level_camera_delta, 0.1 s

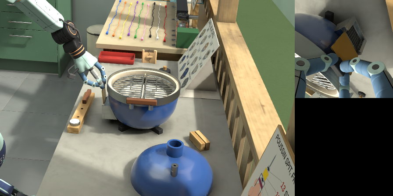R -144 742 1535, 53 85 5, -40 20 89, 13, tips 0 -19 145, 0 2 138, -19 12 145. Base. Camera 901, 3 46 89, 100 -6 0

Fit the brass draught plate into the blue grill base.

R501504498500500500503t499531480i489498494m531466466 B500500500
